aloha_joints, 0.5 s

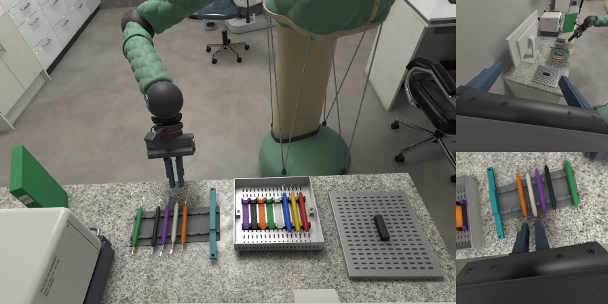R joints -45 55 41 123 51 -63 -155, 501 -696 66, 54 -13 -83, -25 -97 -1, 12. L joints 54 26 -23 102 96 -79 131, 809 67 445, 10 -92 -37, -95 2 -31, 110. Torso joints 695. Base. Camera 955 -644 643, -65 13 -75, 28 96 -8
[0.935, 0.454, -0.406, 1.773, 1.670, -1.381, 2.292, 1.00, -0.782, 0.956, 0.708, 2.147, 0.892, -1.107, -2.712, 0.11, 0.695, 0.000, 0.000, 0.000]

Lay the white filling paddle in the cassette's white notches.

[0.934, 0.455, -0.405, 1.775, 1.671, -1.381, 2.292, 1.00, -0.774, 0.964, 0.680, 2.114, 0.879, -1.077, -2.721, 0.11, 0.695, 0.000, 0.000, -0.001]
